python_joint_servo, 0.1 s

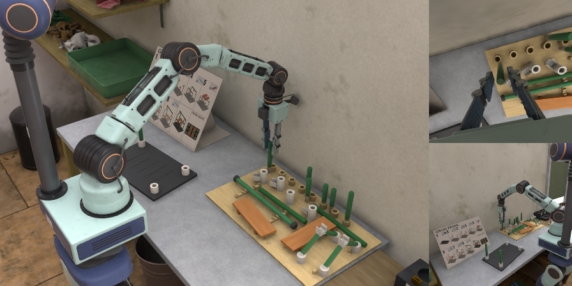R joints -14 54 -22 66 19 63 -8, 659 24 976, 0 -1 -100, 0 -100 1, 34. Torso joints 425. Base. Camera -367 -1116 2012, 47 68 -56, 82 -57 -1
arm.servo_j([-0.242, 0.940, -0.378, 1.160, 0.335, 1.097, -0.147])
arm.gripper.move(0.034)
torso.move(0.425)
base.move(0.000, 0.000, 0.000)

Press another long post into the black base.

arm.servo_j([-0.242, 0.941, -0.377, 1.161, 0.335, 1.095, -0.147])
